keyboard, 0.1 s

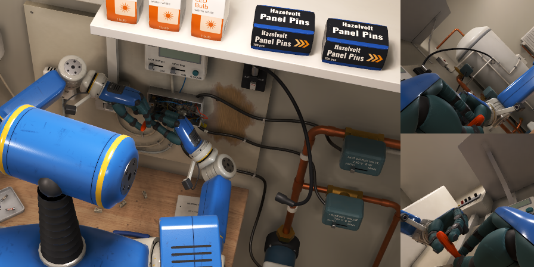R -50 1205 1226, -90 -2 44, 2 -100 -1, 0, tips 15 37 124, 16 55 126, 7 44 66. L -68 1199 1199, 51 85 -11, -83 53 19, 4, tips 17 -32 124, 16 -57 125, 6 -45 63. Camera 1515, 4 71 70, 100 -6 0

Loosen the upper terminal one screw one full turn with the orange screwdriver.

R> thumb 0 -5 2 index -1 4 2 L> z7 thumb -1 1 1 index 0 -2 0 middle 0 1 4
